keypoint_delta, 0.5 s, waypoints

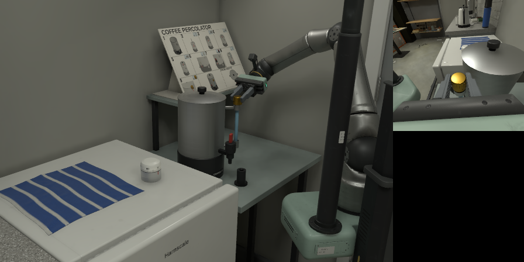R 153 398 1462, -56 35 -75, -80 0 60, 31. Base. Camera 686, 0 34 94, 100 -1 0

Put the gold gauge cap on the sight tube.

R538502449390500613457500590 B500500500
